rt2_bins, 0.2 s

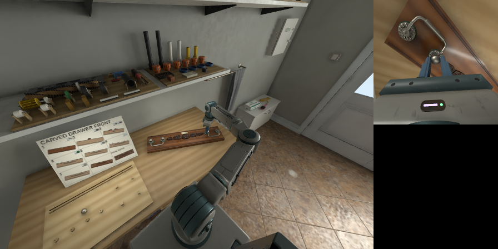R 407 -511 60, 0 1 -100, -33 94 1, 23. Base. Camera -14 93 762, 55 -50 -67, -67 -74 0

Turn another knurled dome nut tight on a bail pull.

0 129 127 128 128 128 128 167 128 128 128
